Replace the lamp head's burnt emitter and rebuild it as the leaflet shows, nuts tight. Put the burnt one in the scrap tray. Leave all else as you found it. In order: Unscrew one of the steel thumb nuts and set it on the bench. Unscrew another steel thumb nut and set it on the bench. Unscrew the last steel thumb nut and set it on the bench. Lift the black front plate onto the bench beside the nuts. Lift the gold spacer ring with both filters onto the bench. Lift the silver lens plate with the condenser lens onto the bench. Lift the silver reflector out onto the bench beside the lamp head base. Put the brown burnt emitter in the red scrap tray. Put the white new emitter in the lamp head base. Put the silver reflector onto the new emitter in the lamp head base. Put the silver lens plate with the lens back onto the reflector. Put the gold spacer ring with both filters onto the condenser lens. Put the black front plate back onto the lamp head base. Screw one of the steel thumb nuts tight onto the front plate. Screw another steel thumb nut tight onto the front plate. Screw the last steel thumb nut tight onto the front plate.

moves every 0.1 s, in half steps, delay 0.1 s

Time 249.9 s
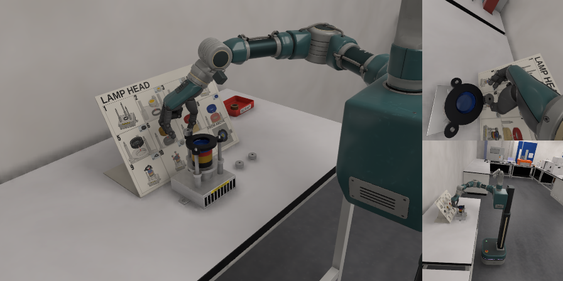C529 R481617479500600500404500470037t503519623i524570625m506570625r490541566l479539560e581570518

Rt518506501
R503500508t505502500
Rt499500500
Rt496499500
hold
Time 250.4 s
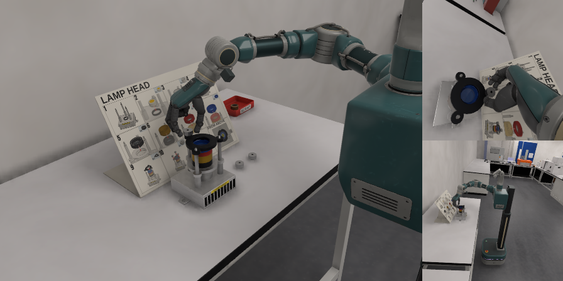C529 R483616480500600500404500471032t516524624i524570625m506571625r490541566l479539560e583571519

hold
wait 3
Rt500505500i500495500m500495500
hold
Rt500505500i500495500m500495500
Rt500504500i500495500m500495500
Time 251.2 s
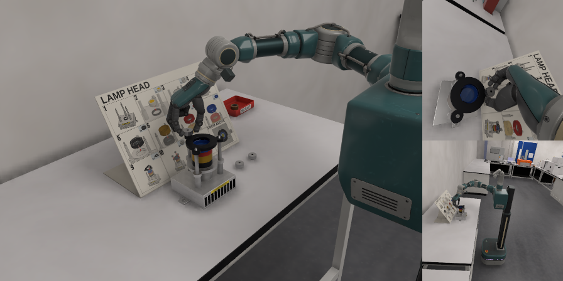C529 R483616481500600500404500471024t515527624i524566625m506566625r490541566l479539560e583571519

Rt500499500i500495500m500495500
Rt500504499i499498499m500498499
R502500498t501515496i499494498m500495497r500500498l500500498
Rt502525491i498490496m500491495r500500497
R502500498500508500500t503527490i498487496m500489495l500500497
R500498496500520500500i498486495m499488495r500500497
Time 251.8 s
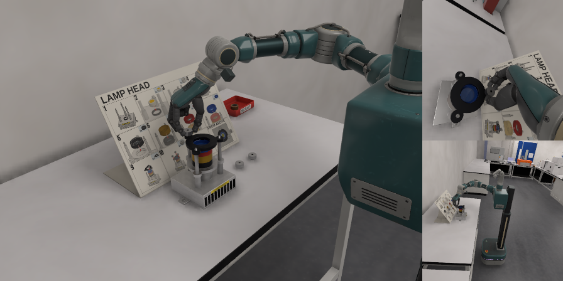C529 R484616481500600500404500471018t515531624i524564625m506564625r490540564l479540558e584571519

R500498496500532500500r500500497l501501498
R500498496500542500500r500500497l501501498
R500498498500548500500t506525491m500487495r500500497l500501498
R500498498500550500500
R500498500500550500500t508525490i497489496r500501497l500500498e485476490
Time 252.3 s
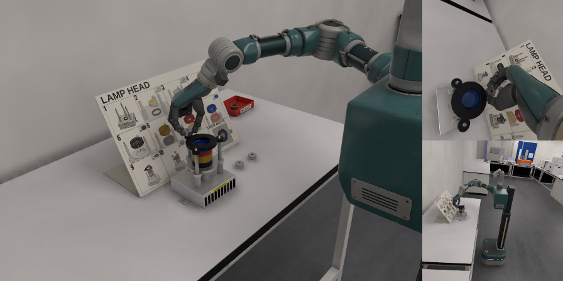C529 R484616480500600500400500498018t512531624i524562625m506564625r491540560l479541555e583568518

R502498500502548500500
R502498500502550500500t510525491i498490497m498485494l500501498
R502500502500550500500m498484493r499501499l500501498
R502500502500544498500
R502500502500532498500
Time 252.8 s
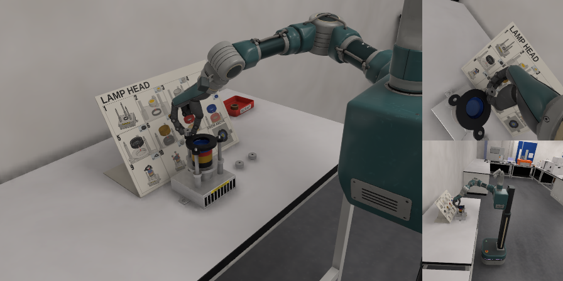C529 R483616480499600500410499543016t511532623i525560625m506565625r490542557l478542551e577563515

R502498500500522498500
R502500498500492500500t512524491r500501499
hold
hold
Rt511524491i496489496
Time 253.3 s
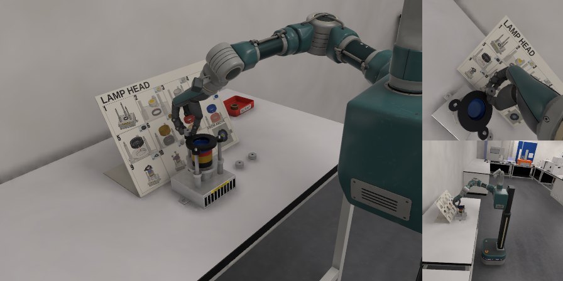C529 R484616480499600500411499546016t512532623i525561625m505565625r490543556l478542551e577563515

hold
Rt507514496i498494498m500491497
R502498500t501501500i500499500m500499500
Rt500499500i501501500m500501500
Rt500499500i500502500m500501500
Rt500499500i500502500m500501500
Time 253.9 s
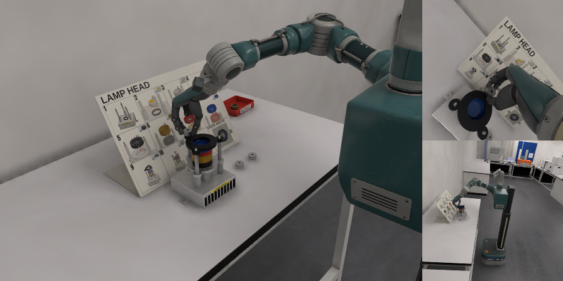C529 R484616480499600500411500546020t512530624i526563625m505567626r490543556l478542551e577563515

R500498498t500498500i500502500m500502500
R500488498t501492500i500508500m500507500r500499502l500499501
R502466498500498500500t502493500i499509499m501505499r500498506l501498505
R510452501500490500500t502495500i498506499m501502499r500500505l500499504
R523456509500480500500t502498500i498501500r500499503l500499503
